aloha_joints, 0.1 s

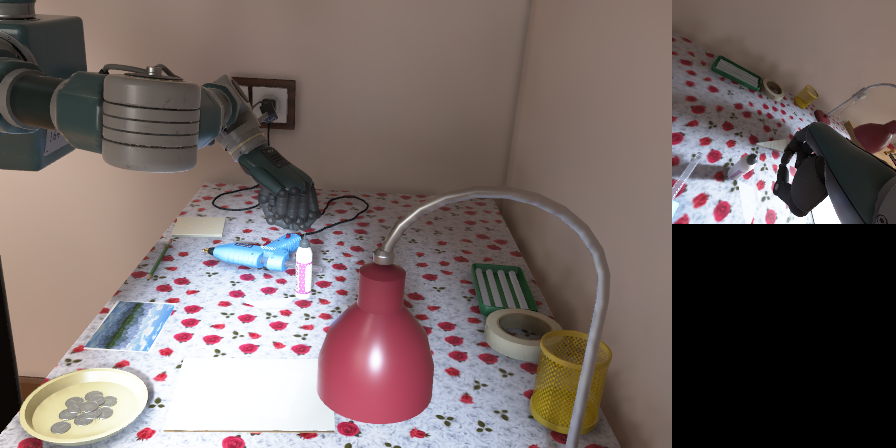R joints 91 31 -99 124 -131 103 -64, 480 -44 866, 7 -4 -100, 91 -41 8, 0, tips 18 36 106, 19 54 108, 6 45 65, -10 42 58, -22 41 52. Torso joints 591. Camera 587 -990 1249, -4 93 -36, 100 6 4
[1.594, 0.541, -1.724, 2.169, -2.281, 1.790, -1.117, 0.00, 0.018, 0.036, 0.106, 0.019, 0.054, 0.108, 0.006, 0.045, 0.065, -0.010, 0.042, 0.058, -0.022, 0.041, 0.052, 0.591]

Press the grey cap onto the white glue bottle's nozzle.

[1.586, 0.457, -1.723, 2.091, -2.285, 1.793, -1.110, 0.00, 0.018, 0.038, 0.105, 0.019, 0.051, 0.106, 0.006, 0.044, 0.065, -0.011, 0.041, 0.058, -0.021, 0.041, 0.053, 0.591]
